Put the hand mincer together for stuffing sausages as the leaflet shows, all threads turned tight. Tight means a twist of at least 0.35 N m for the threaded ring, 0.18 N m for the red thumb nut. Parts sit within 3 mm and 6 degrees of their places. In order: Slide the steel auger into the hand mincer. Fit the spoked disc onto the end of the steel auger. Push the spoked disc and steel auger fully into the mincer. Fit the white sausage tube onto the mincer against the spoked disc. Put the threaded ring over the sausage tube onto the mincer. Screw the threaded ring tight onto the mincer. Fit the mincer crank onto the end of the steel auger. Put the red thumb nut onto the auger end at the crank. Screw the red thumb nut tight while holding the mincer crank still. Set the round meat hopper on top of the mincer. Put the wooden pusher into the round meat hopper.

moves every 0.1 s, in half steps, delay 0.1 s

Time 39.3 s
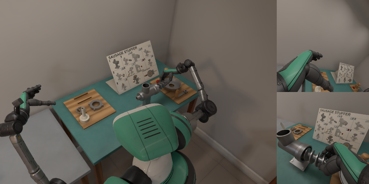C542 R552728526464584460426501567016t517530623i520564625m501558627r487554621l472588610e608717454 L402661416559535573572518433096t515512623i521394624m504394625r487393622l472396602e422724336

R500498500500500502500
hold
hold
hold
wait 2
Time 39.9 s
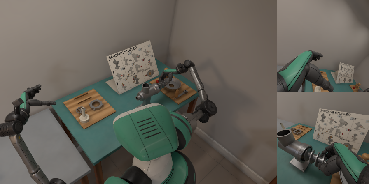C542 R552728526464584460426500567016t517530623i520564625m501558627r487554621l472588610e608718454 L402662416559535573572518433096t515512623i521394624m504394625r487393622l472396602e422724336

R498498496
R496498494
R494498494498500500500
R494496494
R492494494498500502500
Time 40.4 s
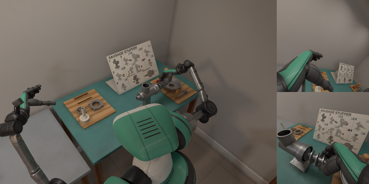C542 R551728525464584460426501567016t517530623i520564625m501558627r487554621l472588610e608718453 L402662416559535573572518433096t515512623i521394624m504394625r487393622l472396602e422724336

R492494492
R494494490
R496494490
R496496490
